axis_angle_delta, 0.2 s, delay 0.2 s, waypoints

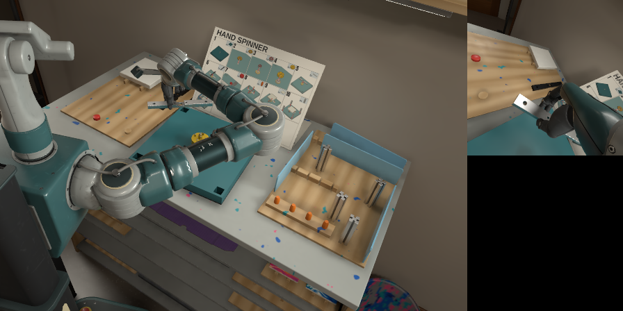R 552 -101 980, 2 -2 -100, 92 39 1, 18, tips 15 28 124, 23 61 126, 7 62 125, -10 42 56, -22 42 51. Base. Camera -406 -443 1708, 72 9 -68, 20 -98 9

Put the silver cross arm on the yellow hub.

position: -4.2 -5.7 0.8; rotation: -0.05 0.03 -1.00 23.4; gripper: 0.4; thumb: 0.4 3.2 -1.4; index: -0.1 -1.7 -0.6; middle: -0.1 -1.4 -0.7; ring: 0.1 0.0 0.0; little: 0.0 0.0 0.0
base: 0.0 -0.1 -0.1
